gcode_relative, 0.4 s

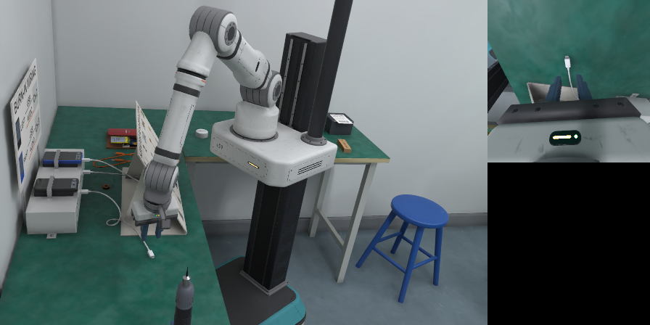R 534 101 70, -9 -25 -96, 96 -29 -1, 29. Base. Camera 1149 941 828, -67 -60 -44, -70 70 13

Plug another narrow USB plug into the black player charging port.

G91 G1 X-1.0 Y0.4 Z-36.8 A0.0 B0.0 C0.5 S28.8
